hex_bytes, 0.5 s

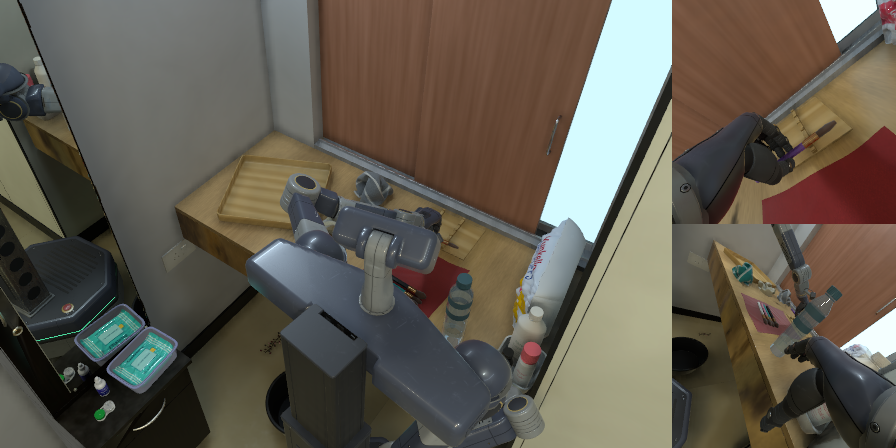R 324 1333 744, -6 95 30, -19 -31 93, 96, tips 15 -12 123, 21 106 124, 4 106 125, -13 107 122, -28 104 102. L 282 1373 1287, 16 97 19, -61 25 -75, 7, tips 16 -35 124, 21 -58 126, 4 -57 125, -12 -55 122, -28 -54 109. Base. Camera 2235, -1 72 70, 100 1 0

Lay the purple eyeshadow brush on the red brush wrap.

800800800800800800000800800800800800800800800800800800800800800800833BEB72476280F84FFFF7F280280A800800800800800800800800800800800800800800800
